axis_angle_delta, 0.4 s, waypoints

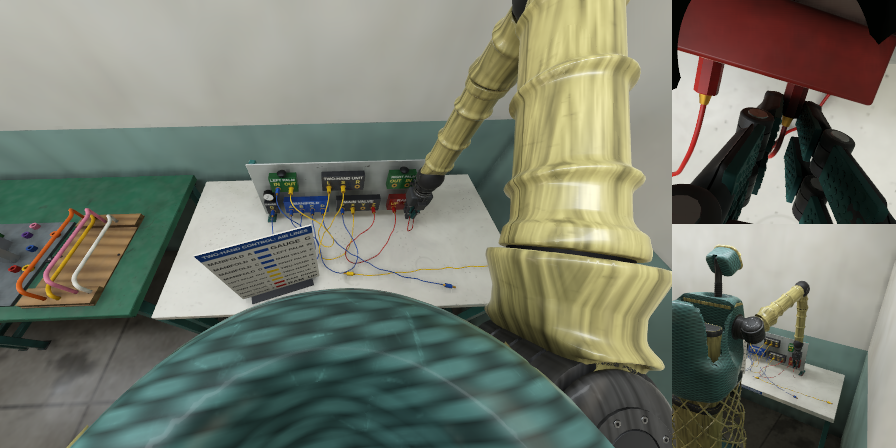R 646 -420 113, 13 -2 -99, -13 -99 0, 14. Base. Head -10 55. Camera 122 -14 865, 56 -10 -82, -17 -99 0

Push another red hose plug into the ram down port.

position: -0.2 0.1 0.1; rotation: -0.12 -0.94 0.32 0.9; gripper: 3.0
base: 0.0 0.0 0.0
